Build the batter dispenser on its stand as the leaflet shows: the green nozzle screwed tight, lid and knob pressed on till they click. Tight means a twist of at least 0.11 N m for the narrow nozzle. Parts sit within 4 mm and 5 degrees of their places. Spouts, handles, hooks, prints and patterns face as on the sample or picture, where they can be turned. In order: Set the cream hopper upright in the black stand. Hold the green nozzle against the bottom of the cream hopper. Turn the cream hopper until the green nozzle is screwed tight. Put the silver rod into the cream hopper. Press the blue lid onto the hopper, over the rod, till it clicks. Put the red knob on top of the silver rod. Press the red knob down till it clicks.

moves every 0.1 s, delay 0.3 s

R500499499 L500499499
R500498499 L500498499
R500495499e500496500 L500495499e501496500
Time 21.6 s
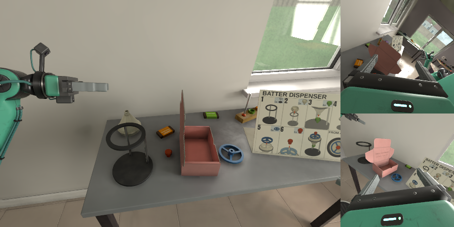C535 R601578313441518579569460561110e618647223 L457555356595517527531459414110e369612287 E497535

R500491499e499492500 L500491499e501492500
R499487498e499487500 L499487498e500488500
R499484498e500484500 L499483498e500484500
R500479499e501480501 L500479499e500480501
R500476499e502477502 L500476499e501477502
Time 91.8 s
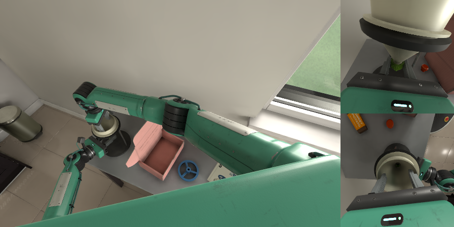C554 R421670354499600500488500401063e509605321 L424696357555523580582500443035e410655225 E488554

R502498499500455500500
R502498500500450501500
R501498499500450501500
R501498499500450500500
R501498498500449500500
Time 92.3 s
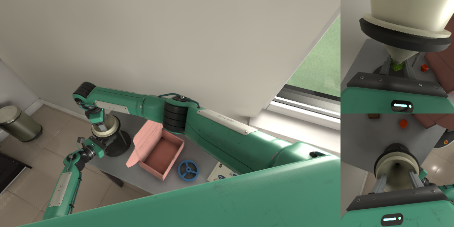C554 R421670354500600500534500406063e509604322 L425696357555523580582500443035e410655225 E488554

R501499499500449501500
R502499499500450501500
R502499499500450500500
R501498499500449500500
R501498499500449501500
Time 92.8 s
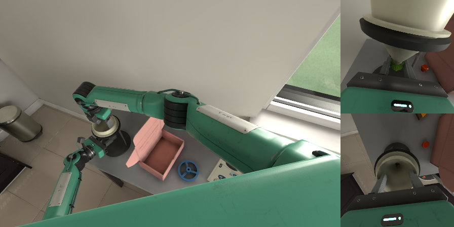C554 R421670354499600500596501471063e509601324 L425696357556523580582500443035e410655225 E488554

R501498499500450501500
R502499499500450500500e498499498
R502498499500449500500
R502499498500449500500
R501498499500461501520
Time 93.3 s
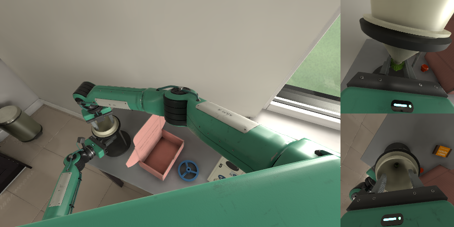C554 R421670354499600500581500558063e509598325 L425696357556523580582500443035e410655225 E488554

R501499499500481501500
hold
R502498499501499500500
hold
hold
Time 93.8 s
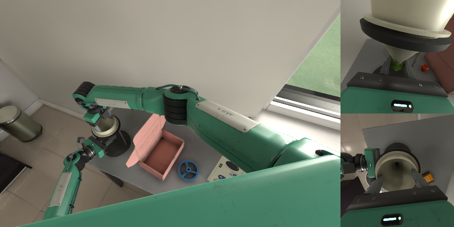C554 R421670354499600500531500595080e509597326 L424696357555523580582500443035e410655225 E488554

R501499499500500500500
hold
hold
R502498499500520500500
R502498499500541500500
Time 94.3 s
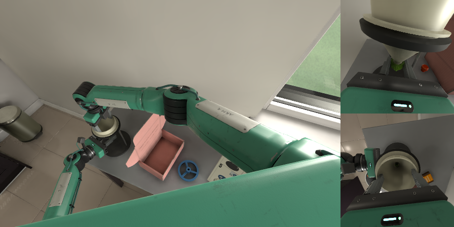C554 R421670354500600500531500595080e509597326 L424696357555523580582500443035e410655225 E488554

R501499499500550500500
R501499499501549500500
R502499499501537500500
R502498499500525500500
R502499499500500500500 L501499499500500500500
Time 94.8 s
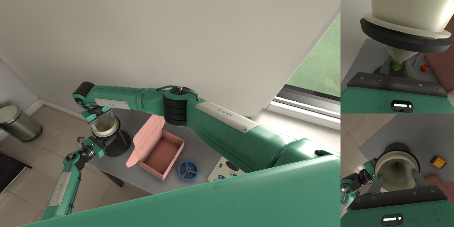C554 R421670354500600500576500565080e509598325 L424696357556523580582499443035e410655226 E488554

hold
hold
hold
hold
R502498499500502500500
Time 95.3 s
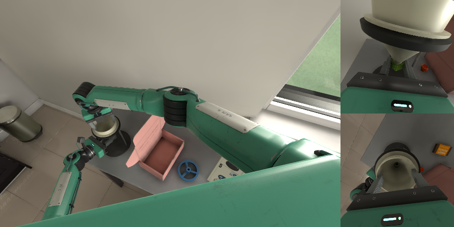C554 R421670354500600500588500548080e509598325 L425696357556523580582499443035e410655226 E488554

R502498499500513500500
R501498499500524500500
R501498498501531500500
R501498498501532500500
R502499499500532500500
R502499499500530500500
R501498499500520500500
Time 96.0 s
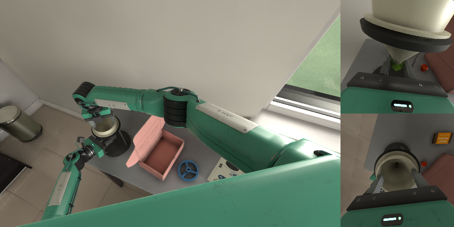C554 R421670354500600500598500521080e509599325 L424696357557523579581500442036e410655226 E488554

hold
hold
hold
R502501499 L501501499500499500490
R502504499501501500490 L501504499500499500510
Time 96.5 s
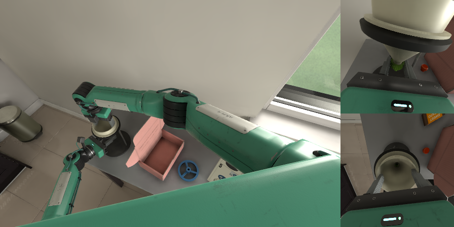C554 R421670354500600500598500481080e509600324 L425696357556523579582500442035e410655226 E488554

R502503500501501500490 L501503499500499500508
R502502500500500501490
R501499499500500501488 L501499500500500500500
hold
hold
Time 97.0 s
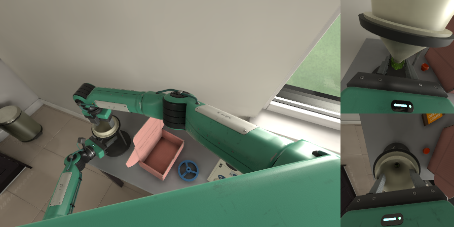C554 R421672354500600500598500481070e508600324 L424697357556523580582500443043e410655226 E488554

hold
hold
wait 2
R502490499 L498499495
R503481499 L494499489
R507468500501499501500 L489498481
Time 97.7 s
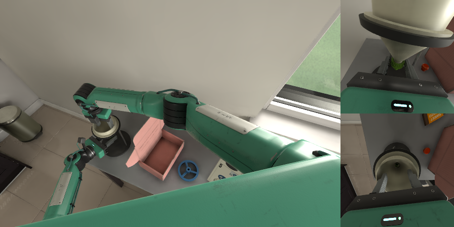C554 R421672354500600500598500481058e509600324 L424697357556523580582500443043e410655226 E488554

R513460500502499502477 L484497475
R525457500504498504500e539495524 L482498469500500501500
R535459500505497505500 L484499466499501501500
R542460501506496506500 L495501468497503503500
R543460501506496507500 L510504473495504505509
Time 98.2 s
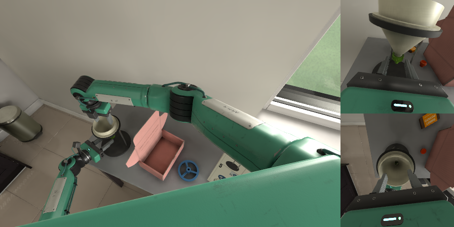C554 R424660354498600502598502481057e515597330 L420697350556523580582499443043e408654220 E488554

R543460501506496507500 L528508480492506508500
R543461501506496506500 L542510485489508509500
R545468502506497506500 L550510490489509510500e487495504
R548476502505498505500 L550511494490508510500e494499511
R553487502504500504500 L547511502492506508500e502504518
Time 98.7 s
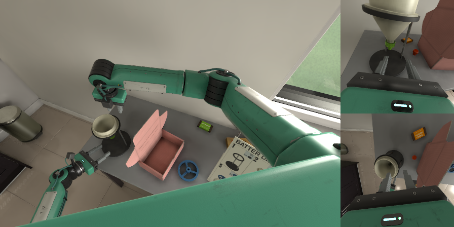C554 R443639355486598513598515489035e544594342 L421699336558533574578501438052e402650208 E488554

R557496502504501503500 L542510509494505505500
R558503503503502502500 L534509514496503503500
R558504503503502502500 L526507516
R558503502503503502500 L517505513
R558502501504503502500 L511502509
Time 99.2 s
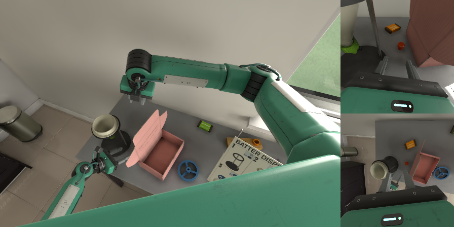C554 R469629356477595521597525493035e573593343 L445705335561553560570501428052e400650213 E488554

R558503501504502502500 L505501503
R558503502503502502500
R557502503503502502500e556489468
R557503502503502502500e554485465
R557503502504502502500e551484461
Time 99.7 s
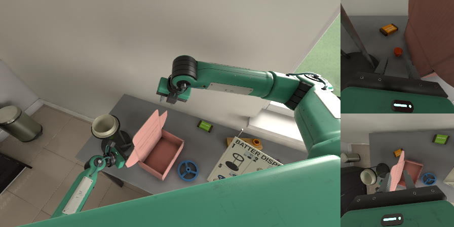C554 R499631358474592529595529490035e605593333 L453708341560555558569500428052e404653220 E488554

R557504501503503502500e548483458
R556509500502505500500e540483460
R554517499501507497500e531485465
R551525497499510494500
R549531495498512491500
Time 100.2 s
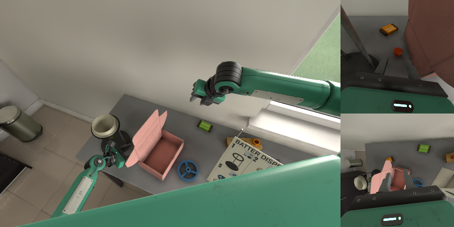C554 R529633360472589535593534488035e634585313 L453708341560555558569500428052e404653220 E488554

R548535494497513490500
R548535493497514490500
R549535492497514490500
R548534492497514490500
R548534492497514490500
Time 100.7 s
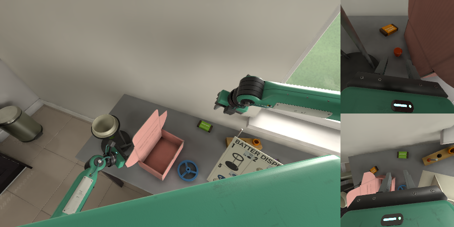C554 R556647359488592537593523471035e645581298 L453708341560555558569500428052e404653221 E488554

R545532493497513490500
R536525494497510492500
R524516496498507495500
R512507497499504497500
hold
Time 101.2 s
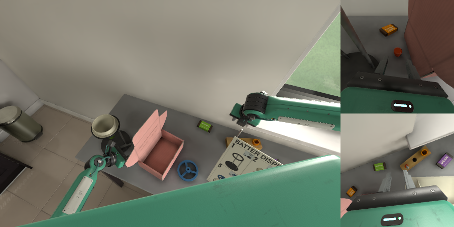C554 R582666356514594531585505447035e648581292 L453708341560555558569501428052e404653221 E488554

R499499498
hold
hold
hold
R498498499e499497504 L499500499
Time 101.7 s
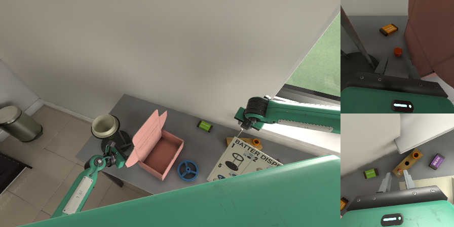C554 R589671355520594528581500441035e649582292 L453708341560555558569501428052e404653221 E488554

R497498499e499498504 L498500499
hold
hold
hold
R500505498
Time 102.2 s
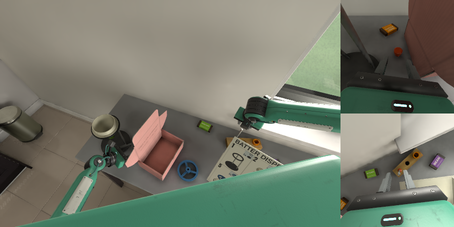C554 R588670355520594528581500442035e648581292 L452708341560555558569501428052e404653221 E488554

R500511497
R500517497
R500521498
R500522498
R499519499
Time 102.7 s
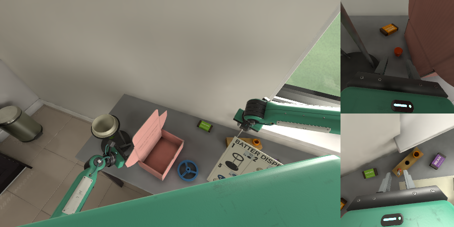C554 R588674354520594528581500442035e648582293 L452708341560555558569501428052e403653221 E488554

R499514499
R499509499
R499504499
hold
hold
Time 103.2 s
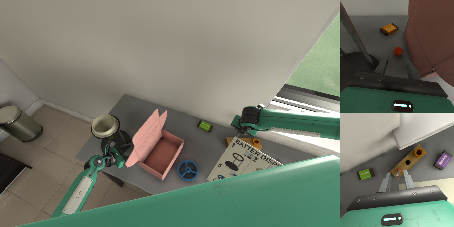C554 R588684354520594528581500441035e646587294 L452708341560555558569501428052e404653221 E488554

R499498499500500500471
hold
hold
hold
R500498499
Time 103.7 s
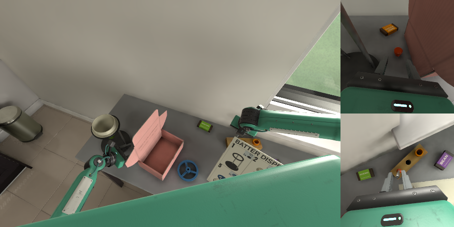C554 R588685354520594528581500442014e645588294 L452708341560555558569501428052e404653221 E488554

R500494499
R499487498
R499479498
R499475499
R499478499
R499484499
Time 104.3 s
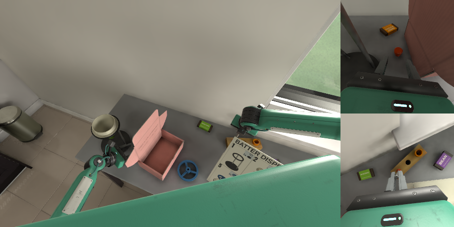C554 R588683354520594528581500442008e646587294 L452708341560555558569501428052e403653221 E488554

R500491499
R500496499
hold
hold
R493495500501498499500
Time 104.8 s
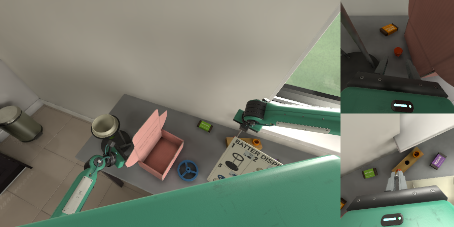C554 R588674354520594528581500442008e648583292 L452708341560555558569501428052e404653221 E488554

R485491502502495499500
R472484505503491498500
R463478507503488496500e488508519
R455474510504486495500
R452471513504484494500
R450471515504483494500
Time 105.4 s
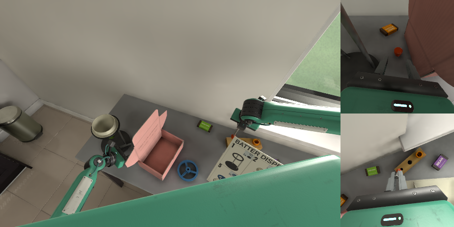C554 R582670356520593532585500447008e646584294 L452708341560555558569501428052e403653221 E488554

R451471517503483493500
R451472519503482493500e468507535
R451472521503482493500e466503536
R451473521502482493500
R451474521501482493500
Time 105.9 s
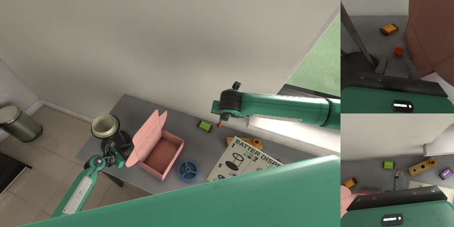C554 R558656363519588543596493474008e635591309 L452708341560555558569501428052e404653221 E488554

R451475521500482493500
R451476521500483493500
R449477520499482493500
R449478518498482493500e456487528
R448479515497482494500
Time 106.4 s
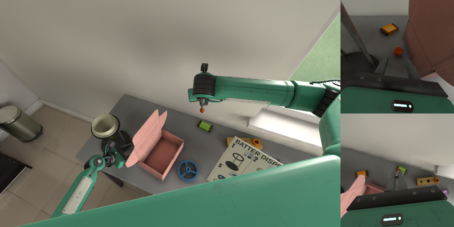C554 R533642374514585551598480506008e616591327 L452708341560555558569500428052e404653220 E488554

R446480512496483496500
R445482508495483497500
R444484505494483498500
R443486500494483499500
R443488495493483500500
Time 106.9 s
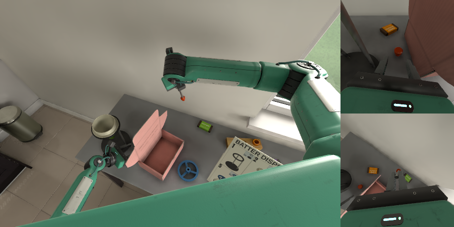C554 R505632384508586551588470538008e593586340 L453709341560555558569500428052e404653220 E488554

R443491489493484501500
R444492484493485503500 L500499499
R445494479493486504500
R446496476493487504500
R447498472494487505500
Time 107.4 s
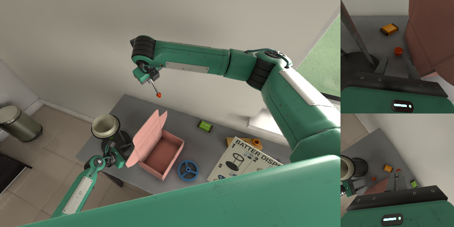C554 R475625383496591541571474566008e570582347 L453709341560555558569500428052e404653220 E488554

R449500469494488505500
R451501466495489506500
R453501465496490506500
R457501466496491506500
R462501469496492505500
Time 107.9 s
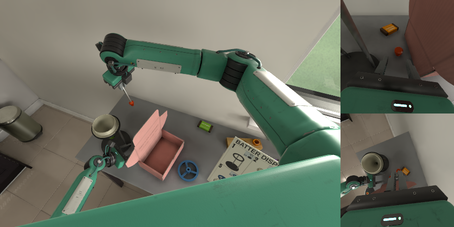C554 R447624370481595526554488583008e550583346 L453709341560555558569500428052e404653220 E488554

R473501477497494504500
R483500484498496503500
R493499492
hold
hold
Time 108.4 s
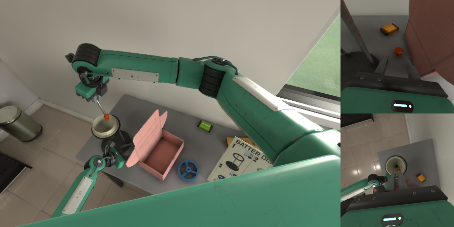C554 R425625354469594515541499591008e535586342 L453709341560554558569500428052e405653220 E488554

L501499499
hold
R502499499
R504499499
hold
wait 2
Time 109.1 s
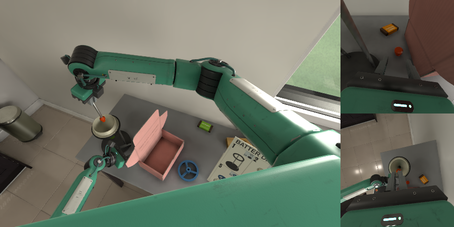C554 R423626353468594514540500592008e534586342 L453709341560554558569500428052e405653220 E488554

R500506500
R498515501
R497527501
R496536502
R496544502
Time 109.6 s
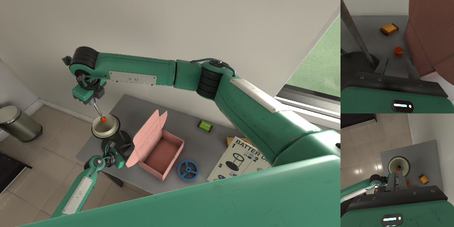C554 R423628353468594514540500592008e534587342 L453709341560554558569500428052e404653220 E488554

R498545501
R500540500
R501533499
R502525499
R502518498
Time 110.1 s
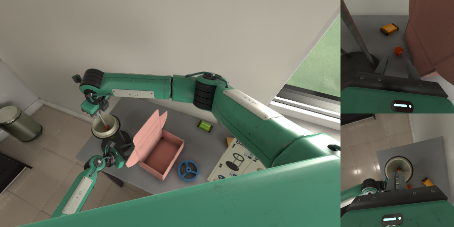C554 R421649354468594514540500592008e532596338 L453709341560554558569500428052e405653220 E488554

R502513499
R502511499
R501507499
R501504499
hold
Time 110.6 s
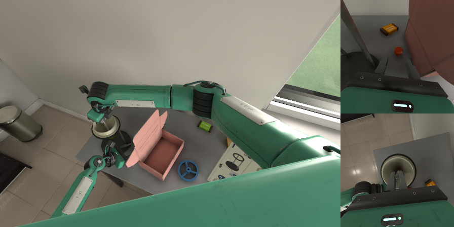C554 R421660354468594514540500592008e531602335 L453709341560554558569500428052e404653220 E488554

hold
R502500500500500499527
hold
R501499499500500500500
hold
